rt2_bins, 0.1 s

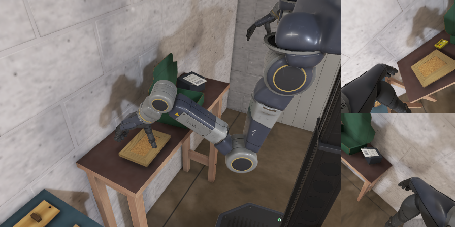R 232 -664 241, 0 0 -100, 100 0 0, 96, tips 15 -12 123, 21 106 124, 4 106 125, -13 107 122, -28 104 102. L 478 263 196, 0 0 -100, -100 7 0, 96, tips 15 12 123, 21 -106 124, 4 -106 125, -13 -107 122, -28 -104 102. Base. Camera 103 806 767, 34 -74 -58, -92 -40 -4

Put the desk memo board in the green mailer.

0 128 128 128 128 128 128 0 128 128 128 128 128 128 128 128 128 128 128 128 128 128 128 128 128 128 128 128 128 0 128 128 128 128 128 128 128 128 128 128 128 128 128 128 128 129 110 127
